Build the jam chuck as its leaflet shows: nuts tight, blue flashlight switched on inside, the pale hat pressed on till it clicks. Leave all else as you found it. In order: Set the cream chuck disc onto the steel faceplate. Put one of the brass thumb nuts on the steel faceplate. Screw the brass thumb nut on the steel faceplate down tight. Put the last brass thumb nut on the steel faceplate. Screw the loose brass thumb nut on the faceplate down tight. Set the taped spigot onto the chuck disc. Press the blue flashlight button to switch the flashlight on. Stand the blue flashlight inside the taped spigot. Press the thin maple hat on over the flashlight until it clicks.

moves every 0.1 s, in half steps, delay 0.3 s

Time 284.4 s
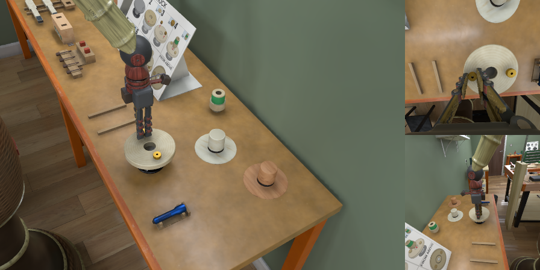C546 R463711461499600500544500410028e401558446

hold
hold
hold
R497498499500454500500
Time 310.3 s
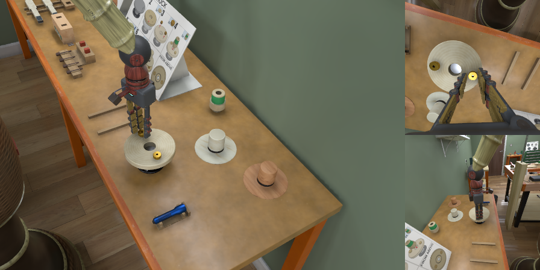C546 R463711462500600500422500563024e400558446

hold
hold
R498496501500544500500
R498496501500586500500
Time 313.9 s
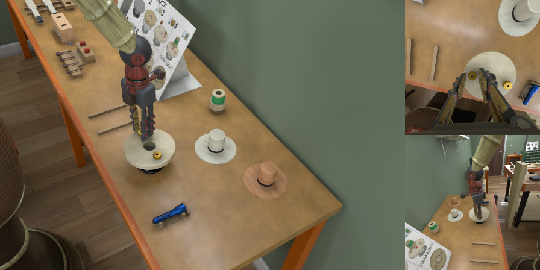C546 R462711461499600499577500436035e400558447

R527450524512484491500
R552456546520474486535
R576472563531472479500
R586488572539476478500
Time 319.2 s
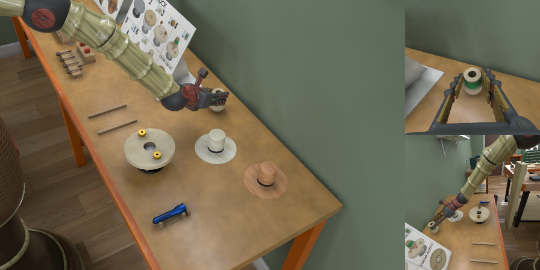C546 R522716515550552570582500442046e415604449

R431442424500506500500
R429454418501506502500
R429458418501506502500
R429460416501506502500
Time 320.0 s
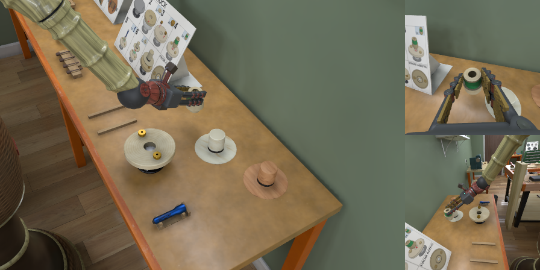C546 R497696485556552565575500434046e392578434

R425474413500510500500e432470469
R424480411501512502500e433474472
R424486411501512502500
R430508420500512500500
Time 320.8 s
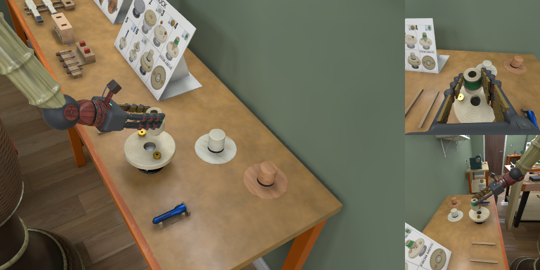C546 R468691451566551555564500423046e367567423

hold
hold
hold
R496496500e541476495
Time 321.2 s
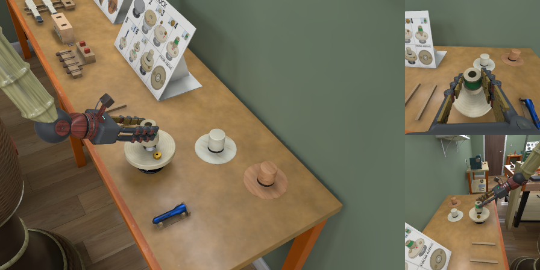C546 R467696449566552554563501422046e369570422

hold
hold
hold
R498502501
R498506501
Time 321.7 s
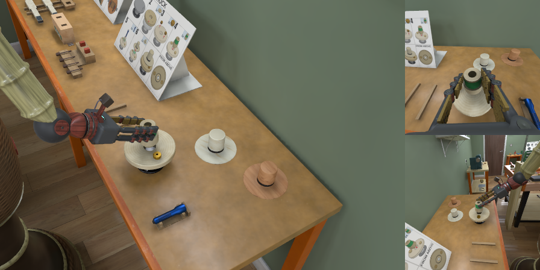C546 R467696449566552554563501422046e369570422

R498508501
R498506501
R498506501
R498506501
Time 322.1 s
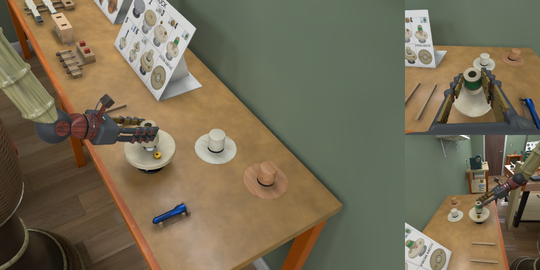C546 R467698449566552554563501422046e370571421

R498506501
R496508501
R496508501
R498508501
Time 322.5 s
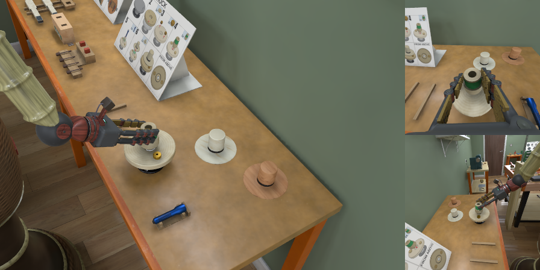C546 R467700449566552554563501422046e371573421

R497506499
R497506499
R496506500
R498508501
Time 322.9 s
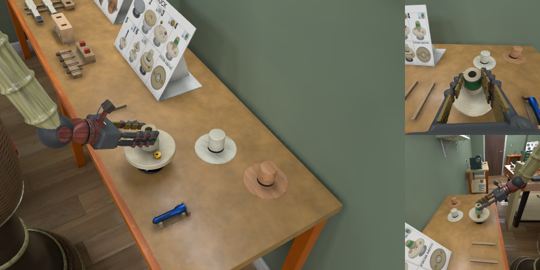C546 R467702449566552554563501422046e372574421

R498508501
R497510499
Re565476492
R498498501500500500500
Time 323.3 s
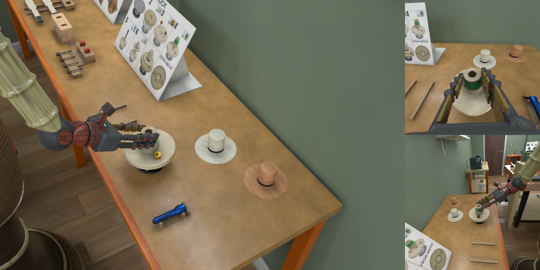C546 R467704449566551554563501422046e373576421

R498498501498500501500
hold
hold
hold
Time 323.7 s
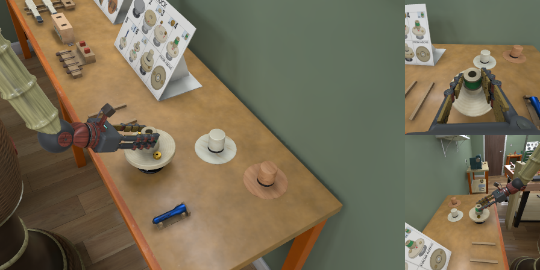C546 R467704449567550555563501422046e373576421

hold
R496498500499502503520
R496500500
R496500500498500501500
hold
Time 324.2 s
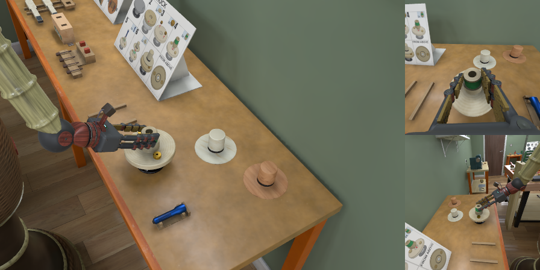C546 R467704449567551554563501422046e373576421

hold
hold
hold
hold
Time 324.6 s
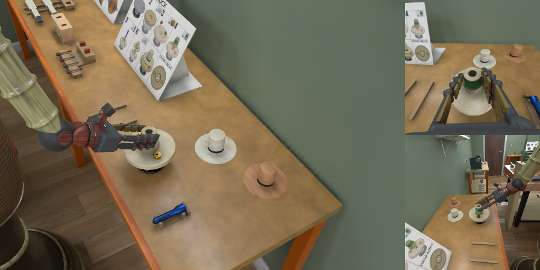C546 R467704449567551554563501422055e373576421

hold
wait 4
R486482491
R477468479498500501500
R472460455494500507500
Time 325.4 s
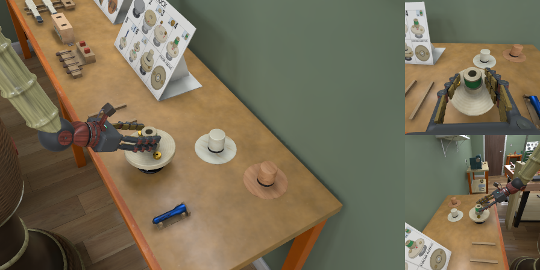C546 R467704449566552554563501422066e373576421

R474466435489498515466
R492482409480498525500
R512506392473498534500
R524522392469500540500
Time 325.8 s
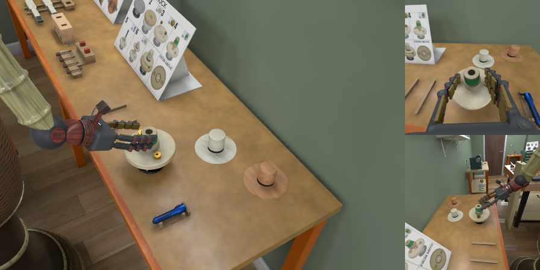C546 R463699443565555552562501422066e368568419

R527528399466502544500
R523526411465506542500
R519524424465508537500
R518526431468510534500
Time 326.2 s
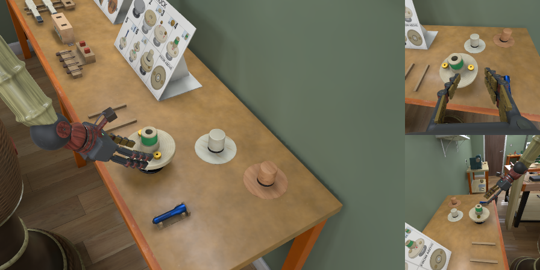C546 R466701420545580539563502422056e379559412

R519530433472510532500
R521536432475510534500
R521544427476508533500
R521554421476506531500
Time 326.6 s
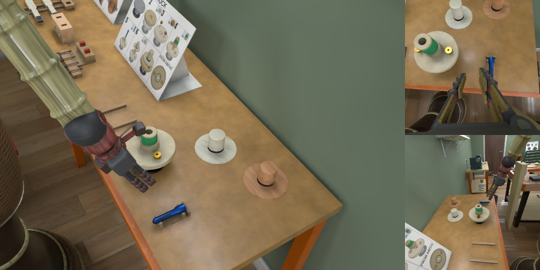C546 R470706407527594521559501419032e396555409

R517550429480504525500
R513536445485504517500
R507518467490502508500
R499506486
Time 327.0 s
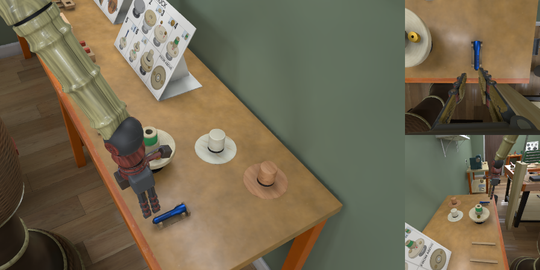C546 R474716392506600505555501416032e411564406

hold
hold
Re517504500
hold
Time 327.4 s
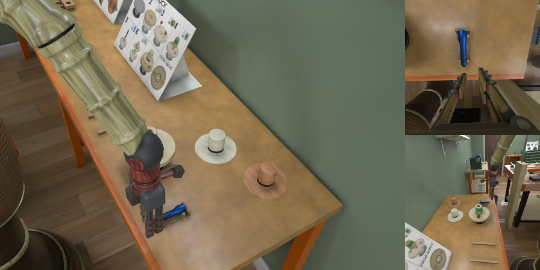C546 R476720386500600500554500416032e414567404

R498498501
hold
R496504501
R494516502501502502500
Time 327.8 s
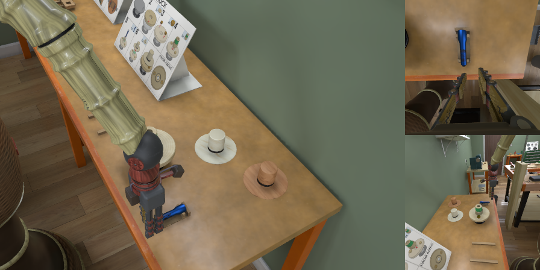C546 R476720386500600500554500416032e414567404

R495532504501504502500
R495540504
R500536506500502500500
R506522509
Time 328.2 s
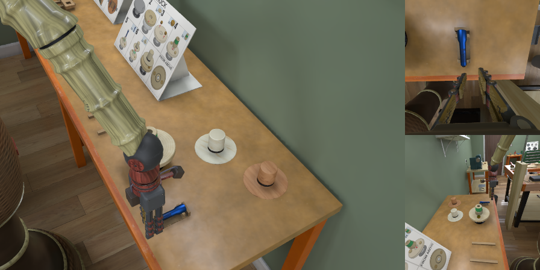C546 R475723386499600500553500415032e416570404

R513506512
R515498511
R507496506
R490494495
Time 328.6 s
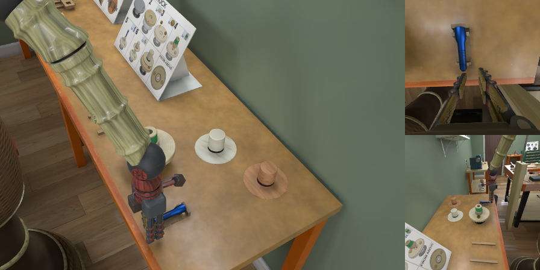C546 R477730387499600500552501415032e419574404

R481482490
R484460491
R502450506
R525456527
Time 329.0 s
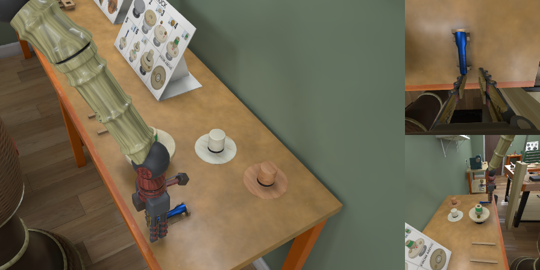C546 R477730388499600500552501415032e419573404

R549476549
R567494562
R566506564
R555506558
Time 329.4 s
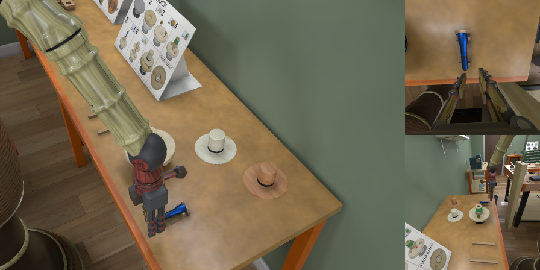C546 R479722390499600500552500415032e418570408

R541500544501502497500
R526498528
R512498515
R503498507
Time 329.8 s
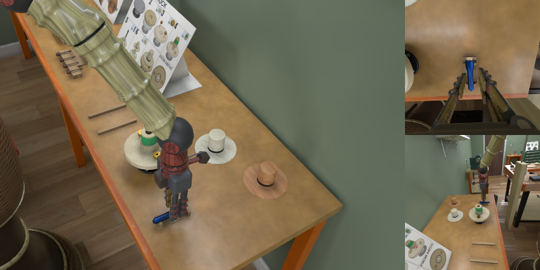C546 R493723402498600500552501415032e423575415

hold
hold
hold
R497498499
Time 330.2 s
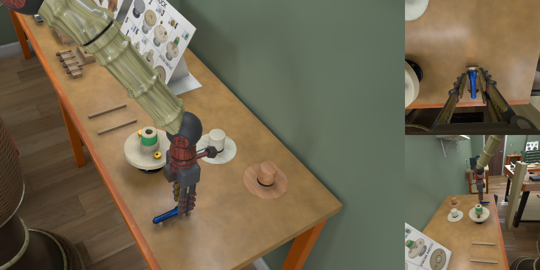C546 R495723405499600500551500414032e424577416

R496502500500498500500
R496506500
R496506500
R497506499
R498506501
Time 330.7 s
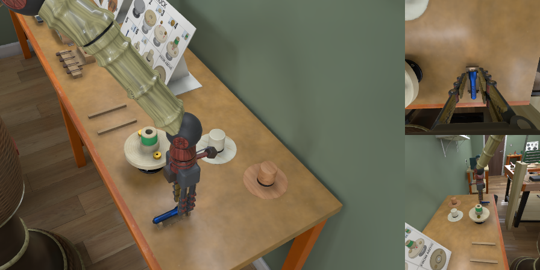C546 R495725405499600500552501415032e425577416

R498508501
R498508501
R496506501
R496506501
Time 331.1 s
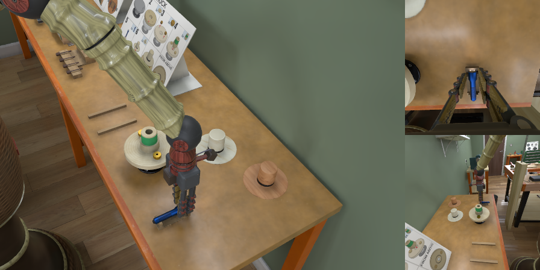C546 R495727405499600500552501415032e425579415

R498496501
hold
R498496501
hold
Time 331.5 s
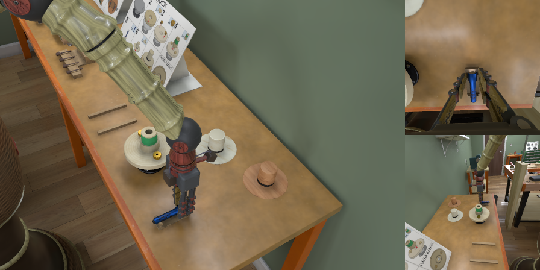C546 R495727405499600500552501415032e426579415

hold
hold
R496496500500500500483
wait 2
R498498501
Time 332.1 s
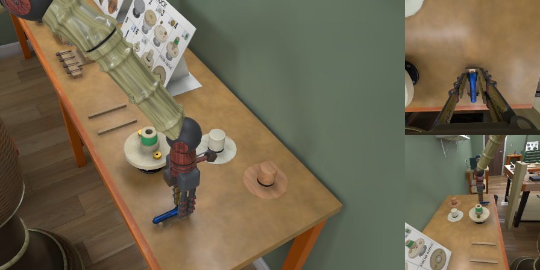C546 R495727405499600500552501415032e426579415

hold
hold
hold
hold
hold
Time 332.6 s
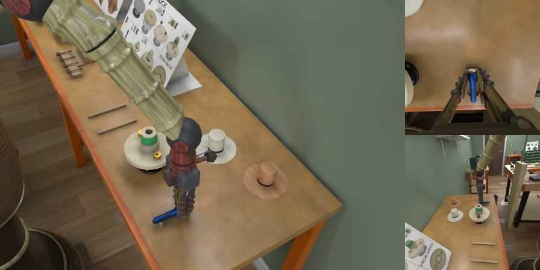C546 R495728405499600500552500415024e426579415

hold
R496480501
R496460501501500497500
R492432507505494490500
R485418517512490480500
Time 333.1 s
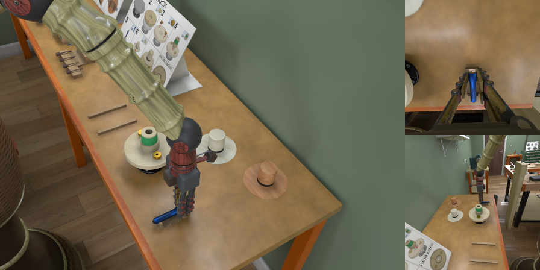C546 R495728405499600500552501415024e426579415

R474410532521486472500
R467410543527484466500
R468420545528484463500
R471432541529486465500
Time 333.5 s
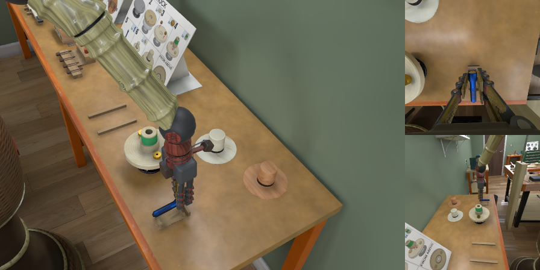C546 R494715407508600505556500417024e415565415

R472442539531488464500
R474444538535490463500
R472444539536492460500
R472444539535496458500
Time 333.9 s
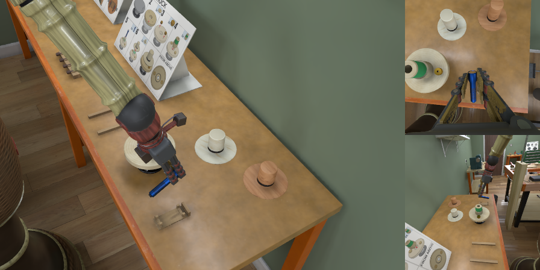C546 R488700416531591526564500423024e399554413

R473444541537498458500
R473444541538500459500
R472444543538502459500
R469444547537502458500
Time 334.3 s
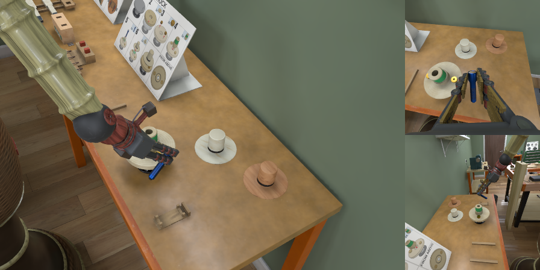C546 R482689424553571547567500426024e386555410

R461442554537504458500
R453440561537504458500
R449456567533502459500
R449482567529500465500
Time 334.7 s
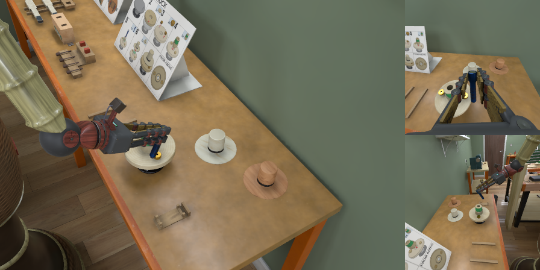C546 R477679433569540560566500425024e381560410

R461508549522500474500
R478522526515500483500
R490520508
R494508502503500497500
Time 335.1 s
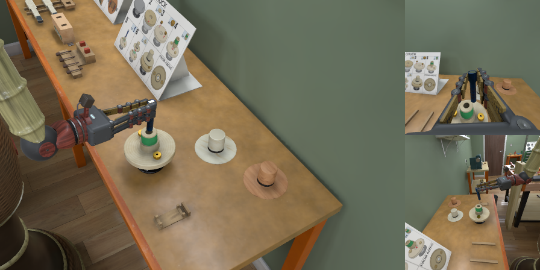C546 R467672446577508563564499423024e383569412

Re481514507
R494496502
hold
Re493508505
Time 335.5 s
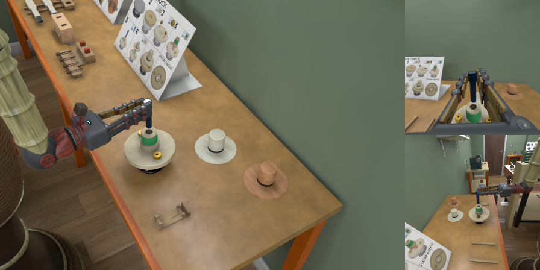C546 R466676447577501563563500423024e385575412

R500500500
R498504501
R496506501
R496506501
